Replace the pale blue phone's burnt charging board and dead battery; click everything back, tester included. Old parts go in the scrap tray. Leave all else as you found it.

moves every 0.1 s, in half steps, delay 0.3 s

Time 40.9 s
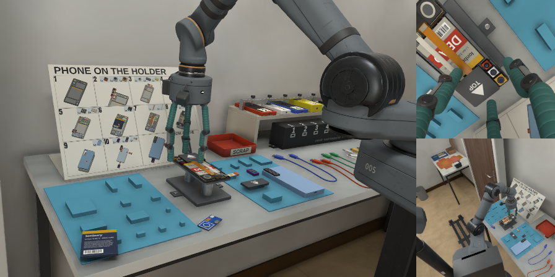C518 R496579463501600498418500443063e529468433

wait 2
R498500499502500501490
hold
R497498498
hold
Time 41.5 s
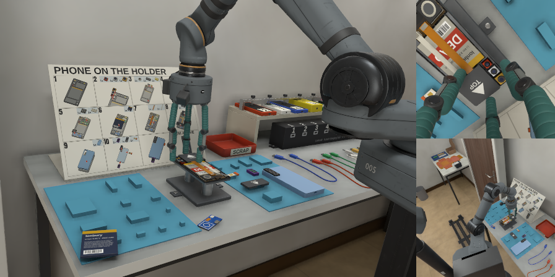C518 R496579463501600499418500443059e529468433

R497492498
R500486497
R501478496
R510476493500500500508
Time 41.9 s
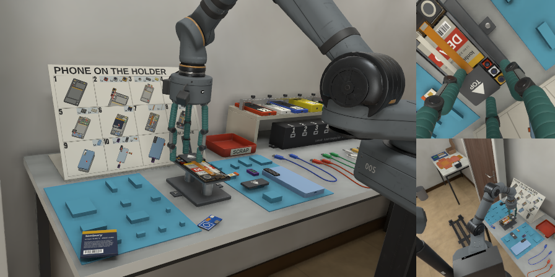C518 R496579463501600499418501443058e529468433

R534490488
R556498483
R584502474
R600504466500500500500
